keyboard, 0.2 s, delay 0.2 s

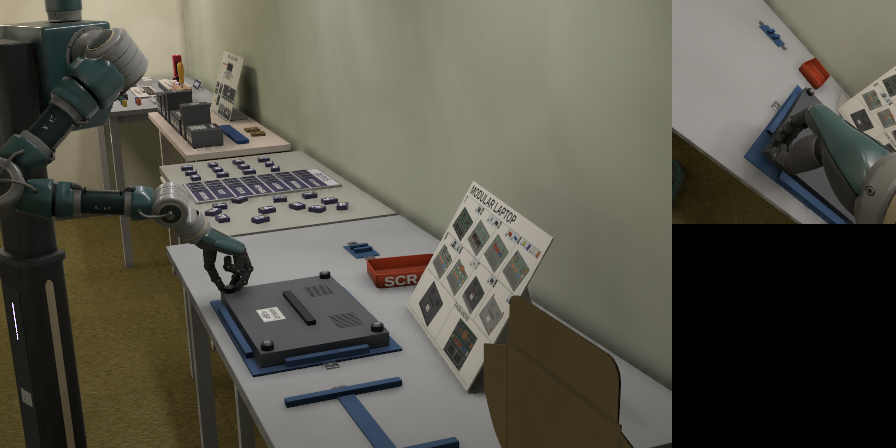R -252 656 1843, 3 100 1, 89 -3 46, 11, tips 22 35 123, 23 59 124, 5 64 125, -10 43 56, -22 42 51. Base. Camera 704, -1 28 96, 100 4 0

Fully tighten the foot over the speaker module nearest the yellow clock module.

> r2 z6 thumb 0 -3 1 index 0 3 1 middle 0 2 0
